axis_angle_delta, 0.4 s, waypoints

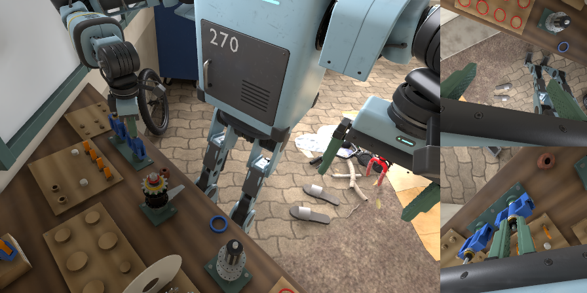R 323 -168 944, 0 0 -100, 57 82 0, 12. L 307 380 1149, 0 0 -100, 0 -100 0, 110. Base. Camera 626 336 1427, -60 -40 -69, -62 78 8

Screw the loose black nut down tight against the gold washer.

right position: 0.0 0.0 0.0; rotation: 0.01 0.00 -1.00 52.4; gripper: 0.0
left position: 0.0 0.0 0.0; rotation: 0.34 0.94 0.02 0.1
base: 0.0 0.0 0.0
